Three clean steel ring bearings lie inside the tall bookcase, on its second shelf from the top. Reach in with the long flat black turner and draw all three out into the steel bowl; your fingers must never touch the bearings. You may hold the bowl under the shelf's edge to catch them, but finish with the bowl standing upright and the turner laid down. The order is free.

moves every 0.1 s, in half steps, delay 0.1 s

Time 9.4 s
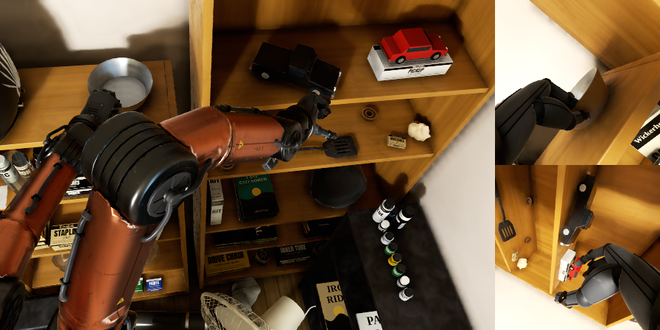C558 R559675387582556513484500599034t513507605i513572605m506536563r491534556e483603311 L447699405509582557487557419000t513466604i517456606m504457605r490452601e427656285

L500496498
L500494498500502500500
L502486496502506502500r500500501
L501474490503510506500
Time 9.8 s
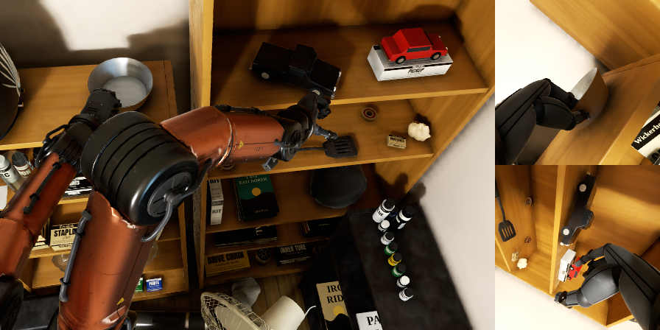C558 R559675387582556513484500599034t513507605i513572605m506536563r491534556e483603311 L447698405510582557485558420000t513466604i517456606m504457605r490452601e426655285

L504466480503514508500
L505462467503518508500i498521489m500510494r500503499e492440481
L507470445501522508500e499426472
L513482424501524506500e500416462
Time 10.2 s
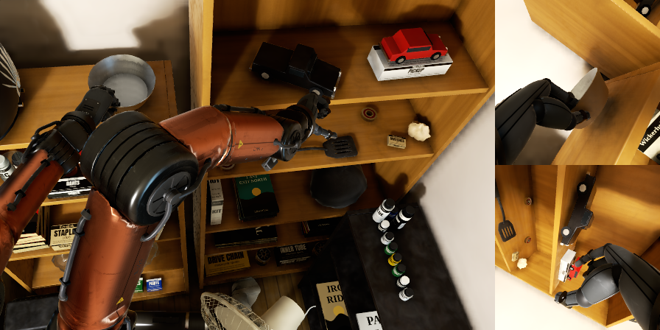C558 R559675387582556513484500599034t513507605i513572605m506536563r491534556e483603311 L448691398512582556471557423000t513466604i518457606m505457605r490452601e424642281

L515492406500526502500e496418458
L516498396498530500500e492424455
L516504392498530500500e486434457
L516504392498530502500e482442460
